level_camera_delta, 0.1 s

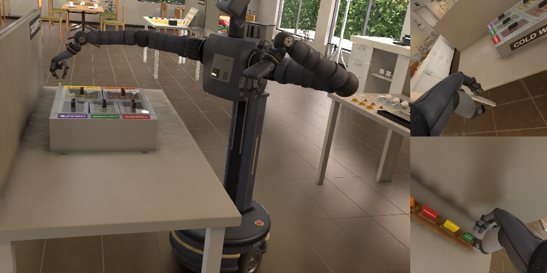R -695 505 2101, 0 100 0, -97 0 -25, 15, tips 15 32 125, 24 62 126, 6 62 125, -10 40 66, -22 39 60. L 190 355 1429, -1 100 0, 87 0 49, 24, tips 15 -27 124, 23 -67 126, 7 -66 126, -10 -40 66, -21 -39 59. Base. Camera 576, 3 34 94, 100 -9 0

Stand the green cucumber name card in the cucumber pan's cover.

R500514499t500500500i500500500m500500500r500500500l500500500 L500500500500500500501t500501500i500500500m500500500l499500499 B500500500
